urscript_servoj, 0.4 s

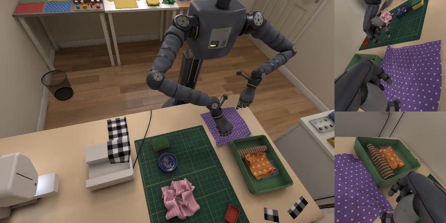R joints 68 40 -96 103 39 -42 56, 531 -66 851, -1 12 -99, 87 48 5, 21, tips 15 22 124, 15 72 125, 6 44 74, -10 40 66, -21 39 59. L joints 44 59 -79 131 30 -49 35, 390 123 862, 7 -1 -100, -69 72 -5, 22, tips 15 -21 124, 15 -72 126, 6 -44 74, -10 -41 66, -21 -39 60. Torso joints 730. Base. Camera 874 -573 1677, -54 23 -81, 28 96 8
servoj([1.1832, 0.6915, -1.6773, 1.7937, 0.6816, -0.7338, 0.9834]) # right
rq_move(199) # right
set_thumb([0.015, 0.022, 0.124]) # right
set_index([0.015, 0.072, 0.125]) # right
set_middle([0.006, 0.044, 0.074]) # right
set_ring([-0.010, 0.040, 0.066]) # right
set_little([-0.021, 0.039, 0.059]) # right
servoj([0.7719, 1.0271, -1.3787, 2.2826, 0.5230, -0.8631, 0.6036]) # left
rq_move(198) # left
set_thumb([0.015, -0.021, 0.124]) # left
set_index([0.015, -0.072, 0.126]) # left
set_middle([0.006, -0.044, 0.074]) # left
set_ring([-0.010, -0.041, 0.066]) # left
set_little([-0.021, -0.039, 0.060]) # left
set_torso([0.730])
set_base([0.000, 0.000, 0.0000])

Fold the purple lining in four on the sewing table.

servoj([1.2327, 0.6508, -1.7253, 1.7901, 0.8039, -0.7160, 0.8444]) # right
set_middle([0.006, 0.043, 0.074]) # right
set_ring([-0.010, 0.040, 0.065]) # right
servoj([0.8181, 1.0301, -1.4302, 2.3079, 0.6582, -0.8509, 0.4509]) # left
set_thumb([0.015, -0.022, 0.124]) # left
set_base([0.000, 0.000, -0.0001])
